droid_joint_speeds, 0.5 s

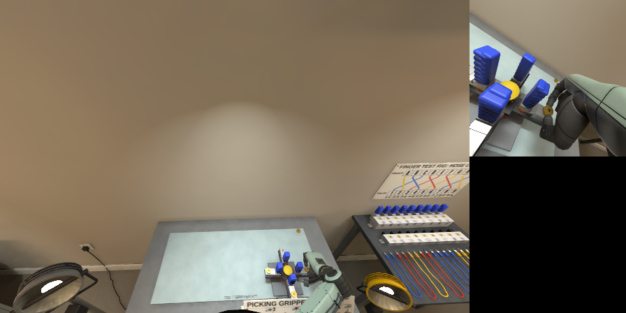R joints 52 10 76 31 -64 -58, 481 -336 109, 0 0 -100, 100 -2 0, 7, tips 20 37 129, 26 74 131, 8 54 89, -13 49 79. Torso joints 835. Base. Camera 117 5 1071, 80 5 -60, 7 -100 0

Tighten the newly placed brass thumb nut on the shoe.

[0.00, 0.00, 0.00, 0.00, 0.00, 0.00, 0.89, -0.009, -0.013, 0.004, 0.004, 0.017, 0.004, 0.000, 0.000, 0.000, 0.000, 0.000, 0.000, 0.000, 0.000, 0.000, 0.000]
